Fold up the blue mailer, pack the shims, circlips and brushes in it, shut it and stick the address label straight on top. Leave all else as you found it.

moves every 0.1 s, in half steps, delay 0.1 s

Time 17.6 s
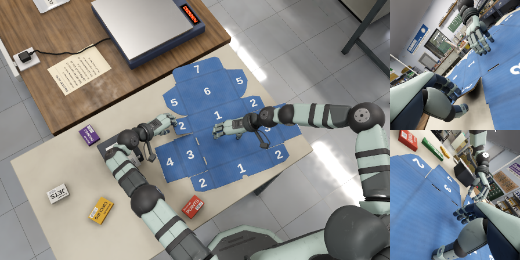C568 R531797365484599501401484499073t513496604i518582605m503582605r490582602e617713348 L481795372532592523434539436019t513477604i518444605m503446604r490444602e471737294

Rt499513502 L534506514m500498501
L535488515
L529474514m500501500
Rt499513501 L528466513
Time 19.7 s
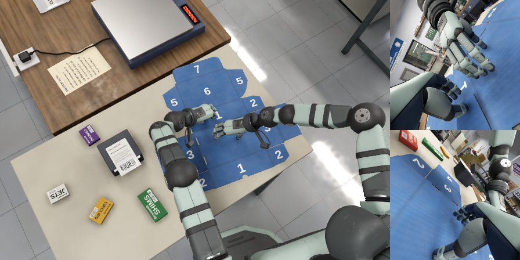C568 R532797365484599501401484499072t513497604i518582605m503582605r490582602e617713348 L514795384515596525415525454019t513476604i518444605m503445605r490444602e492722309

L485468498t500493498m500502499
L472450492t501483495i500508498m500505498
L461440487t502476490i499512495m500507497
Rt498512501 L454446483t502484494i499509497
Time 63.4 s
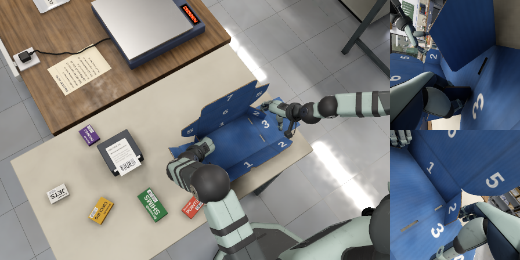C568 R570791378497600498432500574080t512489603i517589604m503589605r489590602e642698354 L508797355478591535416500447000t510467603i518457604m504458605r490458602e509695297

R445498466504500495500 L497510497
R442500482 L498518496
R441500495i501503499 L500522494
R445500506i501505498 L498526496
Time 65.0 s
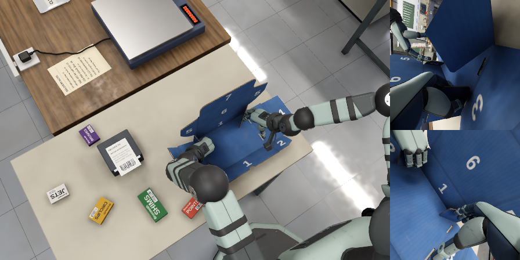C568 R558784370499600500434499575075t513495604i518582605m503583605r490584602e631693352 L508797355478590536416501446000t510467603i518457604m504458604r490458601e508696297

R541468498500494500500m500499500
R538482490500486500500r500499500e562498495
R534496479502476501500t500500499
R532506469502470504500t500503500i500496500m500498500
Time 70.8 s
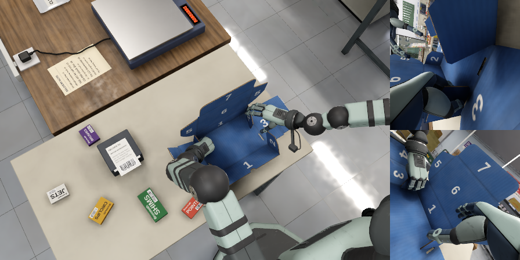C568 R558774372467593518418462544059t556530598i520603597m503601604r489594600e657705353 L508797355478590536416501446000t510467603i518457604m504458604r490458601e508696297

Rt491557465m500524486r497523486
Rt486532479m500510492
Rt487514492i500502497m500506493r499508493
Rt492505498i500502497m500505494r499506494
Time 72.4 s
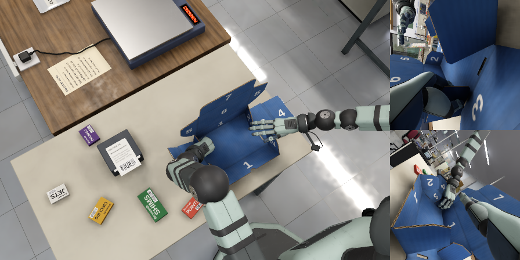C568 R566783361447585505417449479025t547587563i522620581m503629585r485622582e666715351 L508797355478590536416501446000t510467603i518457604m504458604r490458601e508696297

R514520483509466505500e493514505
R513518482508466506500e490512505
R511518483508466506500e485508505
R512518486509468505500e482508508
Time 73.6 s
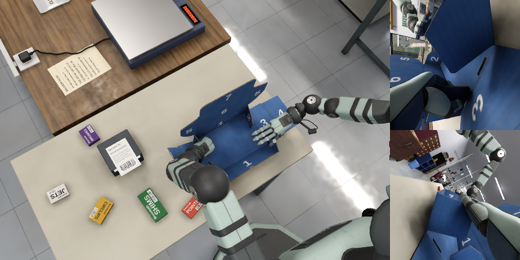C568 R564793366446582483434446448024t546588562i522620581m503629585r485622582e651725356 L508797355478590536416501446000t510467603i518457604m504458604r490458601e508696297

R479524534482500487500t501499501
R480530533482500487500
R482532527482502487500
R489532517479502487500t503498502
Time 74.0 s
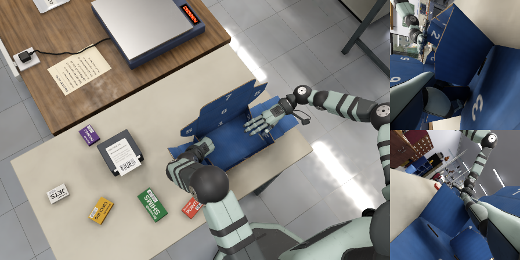C568 R560796373454584471429445456023t544589561i522620581m503629585r485622582e641733357 L508797355478590536416501446000t510467603i518457604m504458604r490458601e508696297

R496530505476502485500
R504528493473500482500t504497502
R506524487476500485500t503497503
R505520488487500491500t505496503
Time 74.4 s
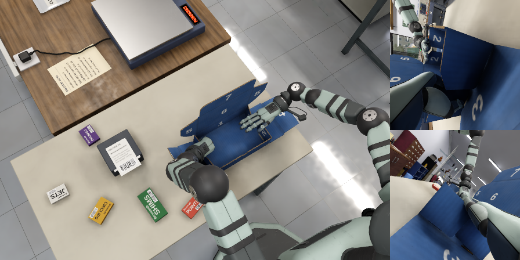C568 R561799373463582455422447466023t544589561i522620581m503629585r485622581e636739356 L508797355478591536416501446000t510467603i518457604m504458604r490458601e508696297

Rt506496503
Rt506496503
Rr500499501
Rt506496503
R502524491497500497500
R502526491495500496500r499499501
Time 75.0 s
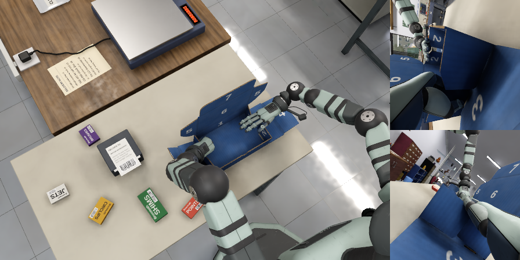C568 R561799372464581454422447467024t546588562i522620581m503629585r486622581e635740356 L508797355478590536416501446000t510467603i518457604m504458604r490458601e508696297

R503528490
Rt505495504r498498502
hold
Rr498498503
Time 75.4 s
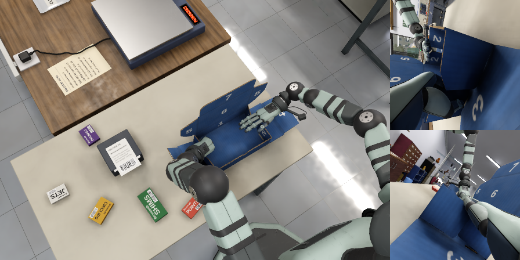C568 R561799372465581453422447468024t545588562i522620581m503629585r486622581e635740356 L508797355478590536416501446000t510467603i518457604m504458604r490458601e508696297

Rr497499502
R505528491t505496503r497498503
Rr497497504
hold
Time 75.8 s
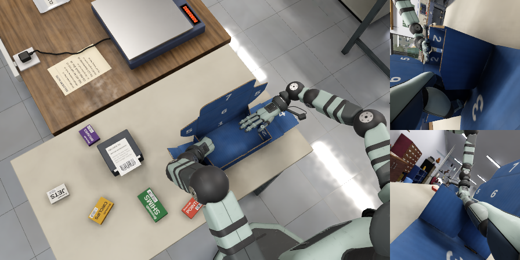C568 R561799372465581453422447467024t545588562i522620581m503629585r486623580e634740356 L508797355478590536416501446000t510467603i518457604m504458604r490458601e508696297

Rr497498503 Lt505479490i499512494m500507497r500502499
Rt506496504r497497503 L500522494t501496499i500502499m500501499r500501500
Rr497496504 L501518496t500501500i501500500m501500500r500499500
Rt507495503 L500512497i501499500m501500500
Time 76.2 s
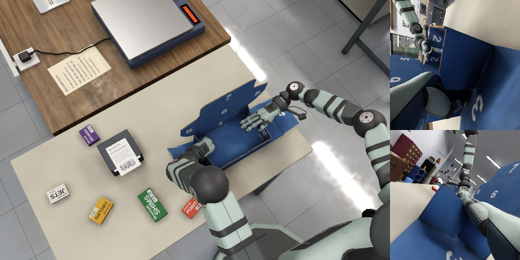C568 R560799372464581453422446467024t546588563i522620581m503629585r486623581e635740356 L508798355478591536416500446000t508468603i517456604m503457605r489458602e509696297

R505532491 L500504497t501500500m500499500r500499500
R505530491r496496504 L501498498i500498500m500499500r500498500
R506528490r495497502 L501486498t501503499i500496500m500496499r500496500
L501464498t502505500i500493500m500492499r500492500
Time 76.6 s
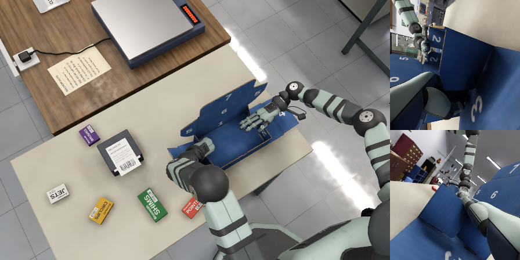C568 R560799372464581454423446466025t547587563i522620581m503629585r486621583e635739356 L508797355478591535416500446002t509470603i518454604m503455605r489456602e509695297

Rr495498501 L500442497500500497500t503505501i500494501m500493500
Rr496498501 L497428495495500490500t502502502r500495500
Rr496498500 L492428491487500484500m500499501
Rr496498500 L487438484484498479500
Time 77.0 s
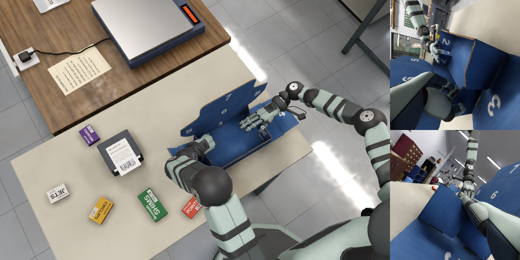C568 R560799372464581454423446466025t548586563i522620581m503629585r485621583e635739356 L508784353482593532416503446014t512474604i518448605m503448604r489448602e509685292

Rr496498500 L483450480484498473500t501499500
Rt504497502r496499499 L480458477483498470500
Rr496499498 L472464474483496470500
Rr496500497 L461472469487494473500
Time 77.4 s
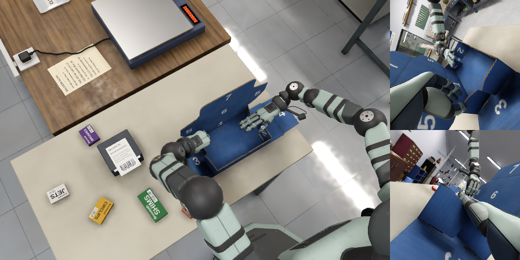C568 R560799372464581454422446467025t548586563i522620581m503629585r485621583e635739356 L504773348501598520418513444013t512474605i518448605m503448605r489448602e500683284

Rt503497503r497501496 L453480465491492477500
Rt503497503r498498499 L455488467496492483500
Rr498498500 L465492476499494489500
R509526489r499498502 L483496489500496494500
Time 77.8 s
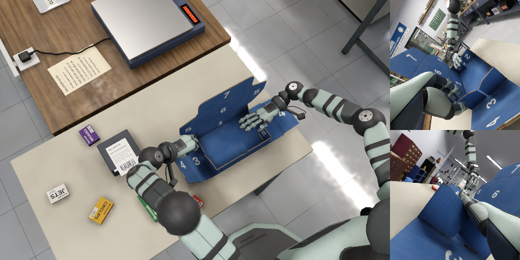C568 R560799372465581453422447467024t547587562i522620581m503629585r483622578e635740356 L495769341516598515424522438013t512473604i518448605m503448605r489448602e490686277

Rr499499503 L498500499
R509528489r500499503
Rr500498504
R508528491
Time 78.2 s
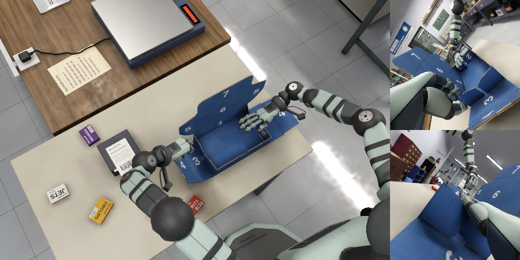C568 R560800372465581453422447467024t546588562i522620581m503629585r484623578e635740356 L494769340517597515425523437013t512473604i518448605m503448605r489448602e489687276

Rr499497504
Rr498497505 L503498500
Rt505496504r498497505
hold
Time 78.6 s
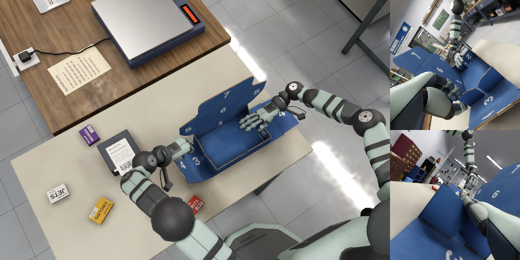C568 R560799372465581453422447467024t546588562i522620581m503629585r486623579e635740356 L494769340517597515425523437013t512473604i518448605m503448605r489448602e490686276

hold
R508530491t505495504r497497505 L483504486503496497500t500501500i500499500m500499500r500499501
Rr497496505 L462508470505490494500t500505500i500496500m500495500r500495501
Rt507495503r496495506 L443512456506484492500t500508500i500492500m500492500r500492500
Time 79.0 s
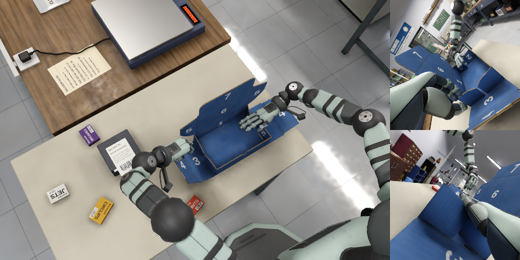C568 R560799372464581453422446467024t544588563i522620581m503629585r487624579e635740356 L491769338518597517427525436014t512474604i518447605m503448605r489447602e486687273

L434516448508482491500t500510500i500490500m500490500r500490500
R509528489r495495506 L441516452508484491500t500511500i500489500m500489500r500489500
L456516465509488492500t500511500i500489500m500489500r500489500
Rr495496505 L476524482511494491500t500512500i500489500m500489500r500489500
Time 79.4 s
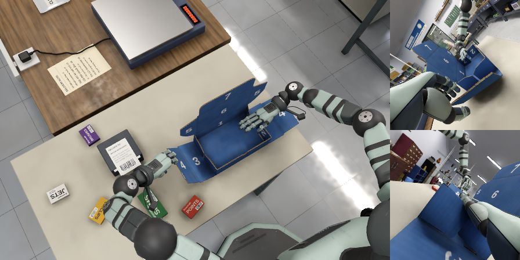C568 R560799372465581453422447467025t545587563i522620581m503629585r486623581e635740356 L478773327522594525437533430038t512486605i518435605m503435605r489435602e478693263

Rr496495505 L491536495515498486500i500492500m500492500r500492500
L499552502520498483500
L502564501525500480500e468618476
Rt506496502 L505556504521500481500e477610472
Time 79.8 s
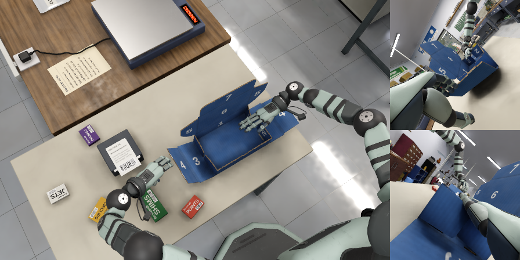C568 R560799372464581454423446466025t546587563i522620581m503629585r485620584e635740356 L476782326532587537443549434057t512495605i518426605m503426605r489425602e471712259

R509530492 L506538505517500486500e485584474
R509530492r496498502 L520516514512504489500e498558490
Rr496498501 L533502523509510492500e503540505
Rr496498501 L544492535512514489500e507544511
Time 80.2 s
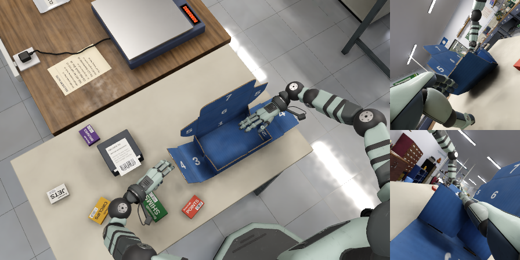C568 R560799372464581454422447466025t547587563i522620581m503629585r485620584e635740356 L479788328542578546448563442058t512496605i518426605m503426605r489425602e469726256

Rr496498501 L548486539517514483500e509556508
Rr496498500 L548486536517514483500e512558508
R509528492t504497502r496498500 L548484536515514486500e515552516
Rr496498499 L550486537508514491500
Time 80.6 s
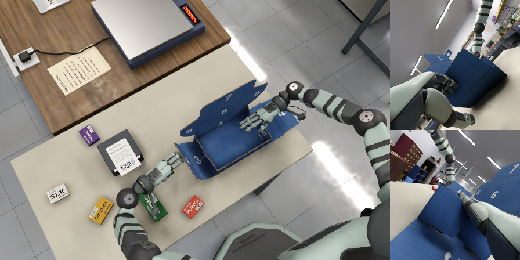C568 R560799372464581454422447466025t548587563i522620581m503629585r485620584e635739356 L490786336556567549449574456058t512496605i518426605m503426605r489425602e472737258

Rt503497502r497499499 L551488536504512495500
Rt503497502r497499498 L546490532501510498500
Rt503497503r498498499 L543492529501508498500
R506526490t502498503r498499500 L542496525501506498500
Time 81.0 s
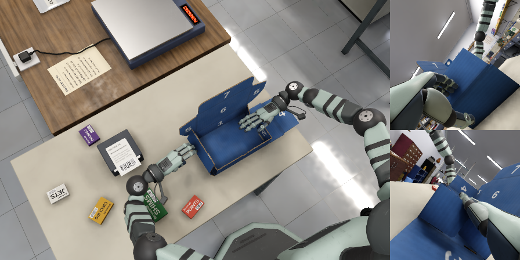C568 R560799372465581453422447467025t546587562i522620581m503629585r484621580e635739356 L499783343562564546449577462058t512496605i518426605m503426605r489425602e475739265

R506526490 L540498524503504497500
R509526489t501498502r499499502 L539500522504502495500
Rt503497502 L534502521505500494500
R508528491t503497502 L524500515
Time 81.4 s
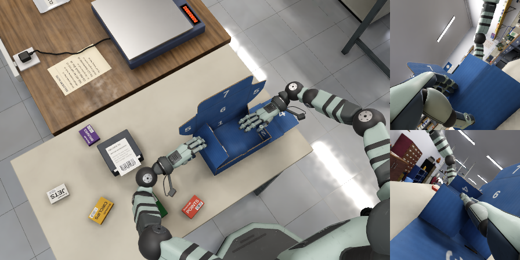C568 R560800372465581453422447467023t542589562i522620581m503629585r484622578e635740356 L507783348565560546450580466057t512496605i518426605m503426605r489425602e478741269

Rt506496503r499498504 L512500505
Rt505497503
Rr498497505
hold
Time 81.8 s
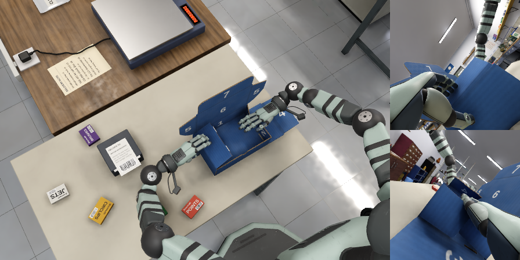C568 R560800372465581453422447467023t542589562i522620581m503629585r486623579e635740356 L509783349566559546451581467058t512496605i518425605m503425605r489425602e478741270

hold
Rr497496505
Rt505496503 L504502501t500499500i500501500m500501501r500501500
Rr496496505 L509504505494506508500t500495500i500505500m500505500r500504500
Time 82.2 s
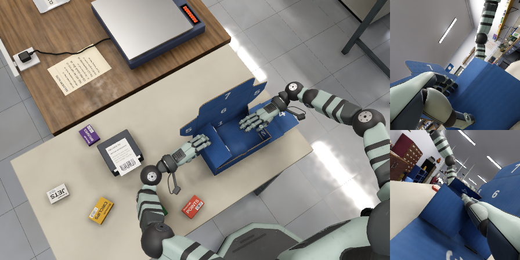C568 R560800372465581453422447467023t541589562i522620581m503629585r486623580e635740356 L509783349566559546451581467058t512496605i518425605m503425605r489425602e478741270

Rr496496505 L515506510489512517500r500505500
Rr496496506 L517506511485510524500t500495500i500505500r500505500
L515508507482504527500t500496500i500499500m501500500r500505500
Rt506497502r496495506 L512508505481502528500t500496500i500498500r500505500
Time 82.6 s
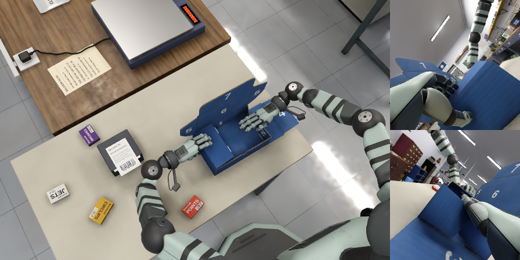C568 R560799372464581453422447466023t541589563i522620581m503629585r486623580e635740356 L511784350560571537440571463048t512491605i518430605m503429605r489431602e478731274

Rt505497502r495494507 L509510505480500530500t500496500r500505500
L509510505481500531500t500496500r501500500
Rt504498502r495494507 L507512504481500531500t500501500r500501500
Rt504498501r496494506 L506514505480500530500t501494499i500505500m500503500
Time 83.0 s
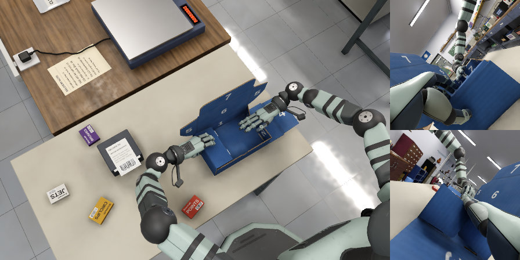C568 R560799372464581454423446466023t541589562i522620581m503629585r485623581e635740356 L512786350543586527426550455046t512486605i518428605m504428605r490433602e481715280

Rt503498501r496493507 L505516504480500530500r500501500
L505518504481502528500t500494499i500505500r500501500
Rt503498502r496496503 L505520504482502530500t500495500i500504500m500503500r500502500
Rt504498502r496497503 L505522504486500532500i500504500m500503500
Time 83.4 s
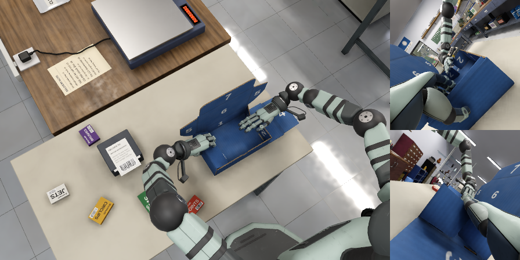C568 R560799372464581454423446466023t539589561i522620581m503629585r485620584e635740356 L511790351522597514418526450038t513482604i518432605m504431605r489433602e489704286

Rt503498502r496498502 L503520503488498532500i500504500m500503500r500502500
L499518502495498525500t500495500i500505500m500503500
Rt503498502r496497503 L497514500503500515500t500494499i500505500m500504500r500501500
R506526492 L496512502506500508500t500493498i500506499m500504499r500502500
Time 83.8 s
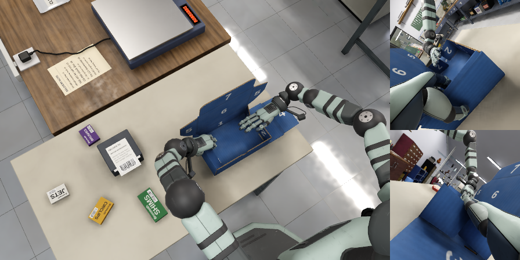C568 R560799372464581454423446466022t538590561i522620581m503629585r485622582e635740356 L511794351502600508415506448030t513478604i518436605m504435605r489435602e496698290

R506522492t503498503 L496510502509500505500t500492498i500507499m500504500
R505518494t504497503 L494510500509500505500t500492498i500507499m500504500r500502500
R505516494t504498503 L493510502509500505500t500492498i499507499r500502500
R504512495 L493510502509500505500t500492498i499509499m500504499r500502500
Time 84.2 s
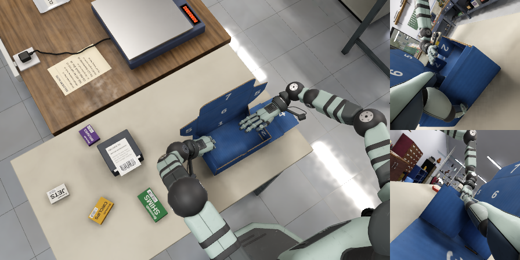C568 R560799372465581453422447467023t538589562i522620581m503629585r484621582e635739356 L510795351498599514415505448024t514474603i518438605m504438605r489438602e497697290

R504510495 L493510502508500506500t500491498i499509498m500504499r500502500
R503506497t503498501r498498503 L496508502508500506500t500490498i500510498m500505499r500502499
R503504497r499498502 L497506500509500505500t500489497i500510498r500503499
Rt503498500 Lm500505499
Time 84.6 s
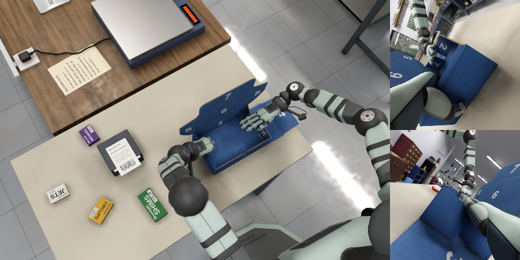C568 R561799372465581453422447467024t540588564i522620581m503629585r483621583e636739356 L509795351494598520414505449019t513472603i518440605m504440605r489440602e497696290

Rt503499500r500498503 L497506500502498501500t501489497i499510498
R500508497 L499506502
Rt503499499r500499500
Rt501500499r500499500
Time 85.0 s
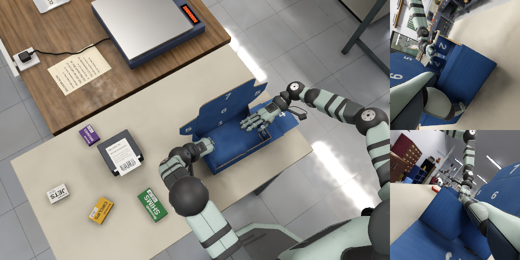C568 R561799372465581453422447467024t543587564i522620581m503629585r484620584e636739356 L509795351492597522414505449018t513471603i518441605m504441605r489441601e497696290

R503506497r500499500 L499504502t502483494i499513497m500506498r500502500
Rt500501499r500500499 L499502502t502482493i499514496m500507498
Rt502499500 L499500502t502481493i499515496m500508498r500502500
L502496501t502481492r500503500
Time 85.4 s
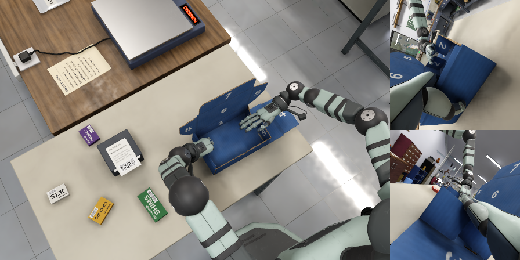C568 R561799372465581452421447468023t542588562i522620581m503629585r485619583e636739356 L509796351492597521414505449015t513470603i518443605m504442605r489442602e497696290

L502494501t503480491i500516495m500508497
Rt502499501r500501500 L503492500t503479491i500517495m500509497r501504499
Rt500500501 L501490498t504478490i499517494r501505499
Rt502499502 L501492498t504476489i498517494m500509496
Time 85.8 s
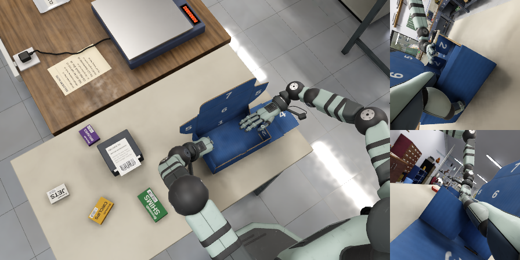C568 R561799372465581452421447468024t544588562i522620581m503629585r485621582e636738356 L509795351492597521414505448013t512469603i519444605m504443605r490443602e498695290

Rt499500501 L501494498t504475488i499518493m500510496
Rt500500501r499500500
Lt505474487i499519493r500505498
Rt499500500 Lt505473486m500510496
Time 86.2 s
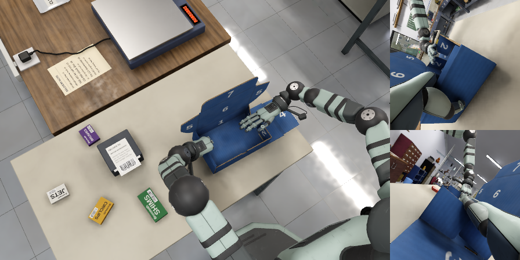C568 R561799372465581452421447468024t544588562i522620581m503629585r485622582e636738356 L508794351492597521414505448011t512468603i518445605m504444605r490444602e498694289

Rt498500500 Li499520492r500505498
Lt506472485m500511496
Lt506471484i500520492m500511495
Rt501500501r500500501
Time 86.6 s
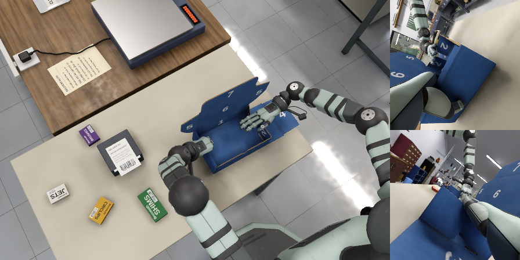C568 R561799372465581452421447468024t542588562i522620581m503629585r485622581e636738356 L508794351492597521414505449010t512468603i518446605m504445605r490445601e498694289

R501504496t502499501
Rt500500501 L504496498
Rt499500500
Rr499497503 L503496500
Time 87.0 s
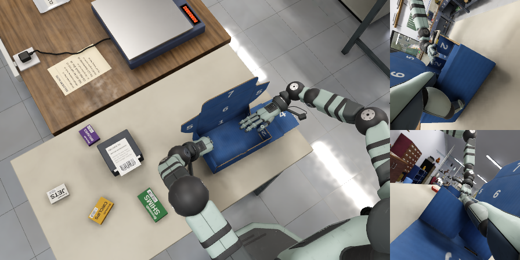C568 R561799372465581453422447468024t543588563i522620581m503629585r486623580e636738356 L508794351492597521414505448009t512467602i519446605m503445605r490445601e498694289

Rt499500500r499497504
Rr499498502
Rr499499501
Rr499498501
Rr499500500 L503502500506500502500t505477489i498517493m500509496
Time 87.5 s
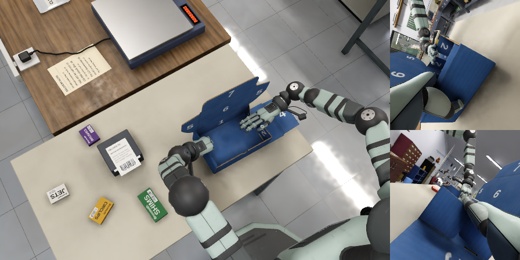C568 R561799372465581453422447468024t542588562i522620581m503629585r485622582e636738356 L508793351492597521414505448009t513467602i519446605m503445605r490445601e498694289

Rr499500500 L503514500515500507500t504481492i498515495m500507497
L503524500519500511500t504484493i498513495
L503528500521500513500t504485494i498512496m501506497r500503499
L503528500518500510500t503486495i498510497m501504498
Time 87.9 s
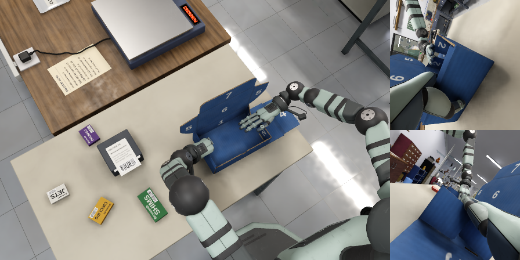C568 R561799372465581453421447468023t542588562i522620581m503629585r485622582e636739356 L509796352487594532414505449009t513468603i518447604m503446604r490446601e498695290

L501528498509500505500t503488496i499508498
L500528500t502485494i500505498m500501500r500500501
L498532499t502485494
Lt502486495
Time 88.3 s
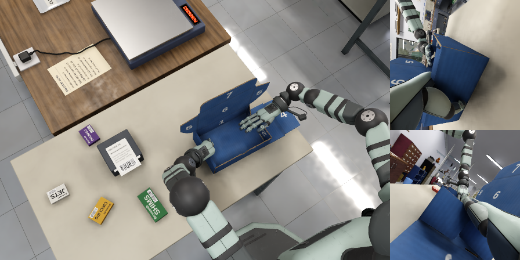C568 R561799371465581452421447468023t541589562i522620581m503629585r485622582e635739356 L509797352484591538414506449007t512469603i518450603m504448603r490447601e498696291

Lr500501500
Li500502499
L498530499
Rr500499501 Lm500499500r500501500
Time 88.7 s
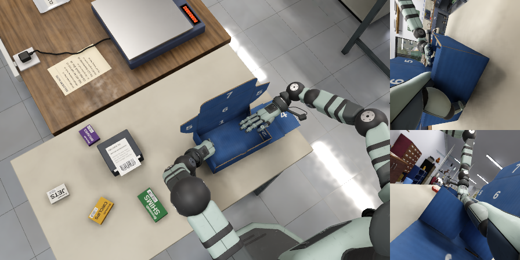C568 R561799371465581452421447468023t542589562i522620581m503629585r485622582e635739356 L509797352484591537414505449007t512469603i518451603m504449603r490448601e498696291

hold
Rr501500500 L498532499t503487495
L498532499502502501500i500501500r500501500
L500532497
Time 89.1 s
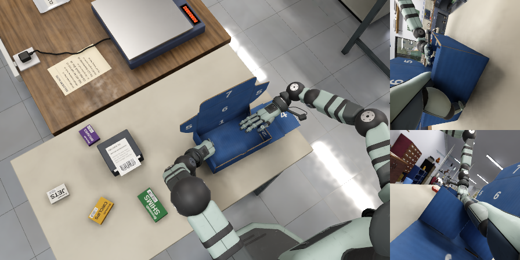C568 R561799371465581452421447468023t542588562i522620581m503629585r485621582e635739356 L509797352483591537414505449007t512469603i518452602m504448603r490449601e498696291

L500532497
Lr500501500
hold
hold
R505492504r499500500 L498528499t502492498
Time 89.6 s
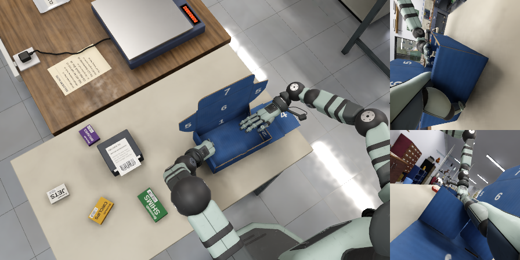C568 R561799371465581452421447468023t542588562i522620581m503629585r486622582e635739356 L509798352483591537414505449007t511470603i518452603m504448603r490450601e498696291

R510476506 L498524499t500499500i500501500
R518452510t502500500 L498518499t500501500i500499500m500499500r500499500
R525436514t504499500 L497514497r500498500
R525438514 L495510496t500499499i500498500m500498500r500498500
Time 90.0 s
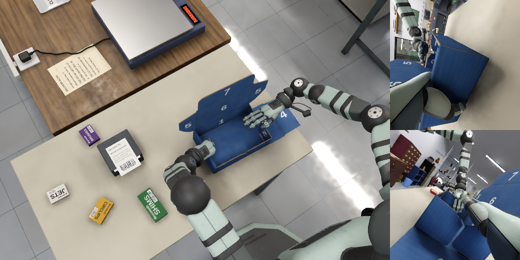C568 R565790374465581452421447468024t544588563i522620581m503629585r485622582e641732357 L509798352484592537414505450011t511473603i518451603m504447603r490449601e498696291

R521452510 L495506496t500500499i500498500m500498500r500498500
R512472505t501500500 L497504497t500503500i500495501m500495501r500495500
Rt501500500 L497500497t501508501i500493502m500495501r500492500
L498496496t501508501i500493502m500496501
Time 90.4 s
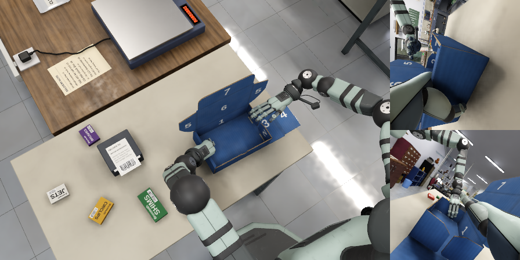C568 R567783376465581452421448468025t547587563i522620581m503629585r485622582e644727357 L509797352484591537414505450019t511476603i518446604m504442604r490444601e498696291

L498494496i500494501r500496501
Lt501503501m500498501r500498501
hold
hold
hold
